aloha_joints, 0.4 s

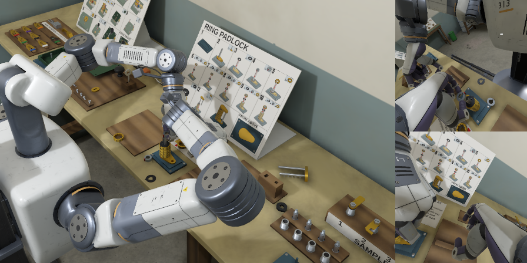R joints 144 46 -124 131 84 -64 95, 458 -140 107, 2 15 -99, 99 -14 0, 27, tips 16 17 107, 16 76 108, 7 43 74, -10 40 66, -22 40 60. L joints 99 27 -85 95 131 -77 -42, 426 -8 91, -15 5 -99, 39 92 -1, 10, tips 17 -29 106, 18 -63 108, 6 -44 67, -10 -41 60, -21 -40 54. Torso joints 514. Base. Camera -173 -817 952, 51 57 -64, 76 -65 1
[1.735, 0.464, -1.476, 1.650, 2.291, -1.343, -0.739, 0.10, 0.017, -0.029, 0.106, 0.018, -0.063, 0.108, 0.006, -0.044, 0.067, -0.010, -0.041, 0.060, -0.021, -0.040, 0.054, 2.519, 0.796, -2.170, 2.292, 1.467, -1.110, 1.659, 0.28, 0.016, 0.017, 0.107, 0.016, 0.076, 0.108, 0.007, 0.043, 0.074, -0.010, 0.040, 0.066, -0.022, 0.040, 0.060, 0.514, 0.000, 0.000, 0.000]

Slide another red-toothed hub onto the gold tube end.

[1.715, 0.495, -1.472, 1.683, 2.289, -1.330, -0.744, 0.07, 0.017, -0.030, 0.105, 0.018, -0.060, 0.107, 0.006, -0.044, 0.067, -0.010, -0.041, 0.060, -0.021, -0.040, 0.054, 2.519, 0.797, -2.170, 2.292, 1.467, -1.110, 1.659, 0.29, 0.016, 0.017, 0.107, 0.016, 0.076, 0.108, 0.007, 0.043, 0.074, -0.010, 0.040, 0.065, -0.021, 0.040, 0.059, 0.514, 0.000, 0.000, 0.000]
